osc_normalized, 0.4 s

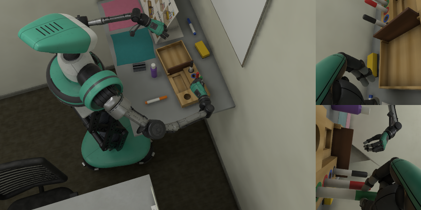R 524 -319 132, 80 46 -39, -37 88 29, 2, tips 13 34 124, 20 59 126, 7 44 66, -10 41 59, -20 38 54. L 546 53 151, 45 1 -89, -26 96 -12, 27, tips 15 -26 124, 24 -68 126, 6 -67 125, -10 -40 66, -21 -39 60. Base. Camera -141 -890 1761, 22 34 -92, 79 -61 -4

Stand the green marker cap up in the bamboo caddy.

[-0.005, 0.004, -0.064, 0.000, 0.000, 0.000, 1.00, 0.000, 0.000, 0.000, 0.000, 0.000, 0.000, 0.000, 0.000, 0.000, 0.000, 0.000, 0.000, 0.000, 0.000, 0.000, 0.000, 0.000, 0.000, 0.000, 0.000, 0.000, 0.45, 0.000, 0.000, 0.000, 0.000, 0.000, 0.000, 0.000, 0.000, 0.000, 0.000, 0.000, 0.000, 0.000, 0.000, 0.000, 0.000, 0.000, 0.000]
